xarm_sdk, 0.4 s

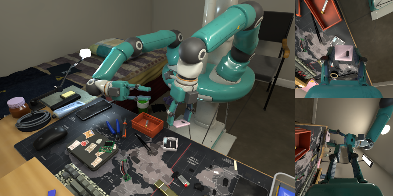R 615 24 142, -22 97 10, -33 -17 93, 20. L 617 165 95, 6 -7 -100, -88 47 -9, 53. Camera 1074 398 503, -66 -53 -54, -61 79 -2
right.set_servo_cartesian([614.7, 24.2, 142.3, 83.6, 20.8, -169.5])
right.set_gripper_position(177)
left.set_servo_cartesian([617.2, 164.7, 94.9, -175.0, -1.6, -118.3])
left.set_gripper_position(471)

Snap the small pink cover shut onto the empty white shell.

right.set_servo_cartesian([614.7, 24.3, 142.3, 83.6, 20.8, -169.5])
left.set_servo_cartesian([632.9, 182.2, 80.8, -176.5, -14.4, -76.2])
left.set_gripper_position(404)
